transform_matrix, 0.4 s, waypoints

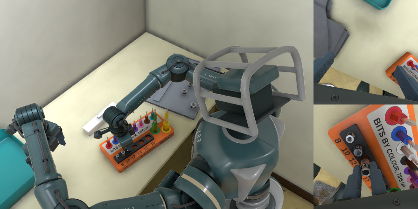R 397 95 85, -8 -16 -98, 89 -46 0, 16. L 490 351 251, 0 0 -100, 26 -97 0, 110. Base. Camera -66 532 1060, 39 -53 -76, -80 -60 1
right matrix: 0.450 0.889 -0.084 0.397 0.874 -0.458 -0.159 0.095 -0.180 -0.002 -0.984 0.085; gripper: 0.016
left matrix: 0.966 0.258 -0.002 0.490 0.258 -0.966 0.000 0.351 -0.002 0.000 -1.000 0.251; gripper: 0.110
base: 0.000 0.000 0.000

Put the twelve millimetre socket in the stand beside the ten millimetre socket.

right matrix: 0.449 0.890 -0.083 0.397 0.875 -0.457 -0.159 0.096 -0.179 -0.002 -0.984 0.081; gripper: 0.000
left matrix: 0.966 0.258 -0.002 0.490 0.258 -0.966 -0.001 0.351 -0.002 0.000 -1.000 0.251
